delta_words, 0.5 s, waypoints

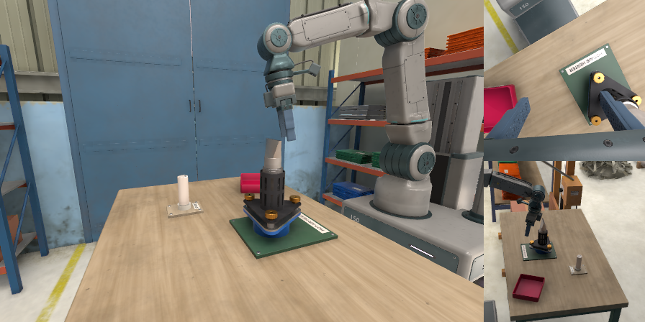R 119 50 590, 18 98 -1, -4 0 -100, 93. Camera 270, 0 20 98, 100 0 0

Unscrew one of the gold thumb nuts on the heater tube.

R left 77 down 62 near 29 tipnear 6 cw 38 tipright 15 close 43
